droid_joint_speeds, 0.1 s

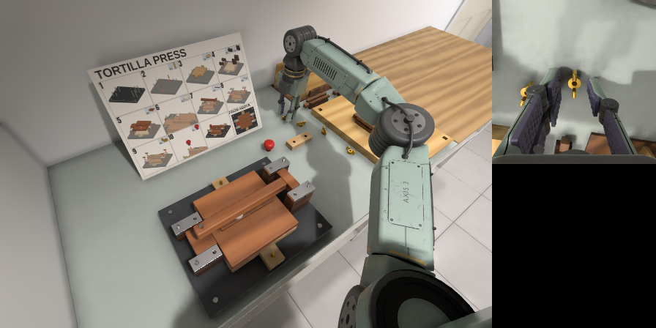R joints 38 107 -95 56 107 -95 -102, 869 -112 909, -1 0 -100, 87 49 -1, 32. Torso joints 597. Base. Camera 261 218 1444, 60 -19 -78, -26 -96 3

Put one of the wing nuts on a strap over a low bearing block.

[0.00, -0.04, 0.00, 0.01, -0.03, 0.03, 0.00, 0.73, 0.000, 0.000, 0.000, 0.00]
